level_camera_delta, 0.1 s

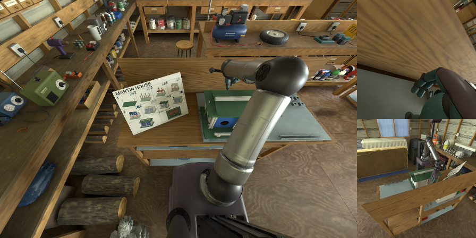R 348 555 643, 24 97 -10, 48 -3 88, 35, tips 15 22 124, 24 72 125, 6 72 125, -10 40 66, -21 39 59. Base. Head 0 56. Camera 728, 0 83 56, 100 0 0

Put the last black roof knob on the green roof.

R455547502489520492499t500500500i500500500m500500500r500500499l500500500 B500500500
